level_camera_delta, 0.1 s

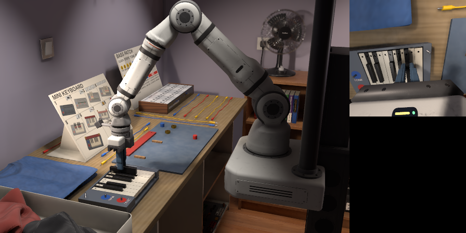R -188 649 1389, 0 100 0, 33 0 94, 10. Base. Camera 718, 0 32 95, 100 0 0

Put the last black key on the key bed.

R500503500500500500490 B500500500
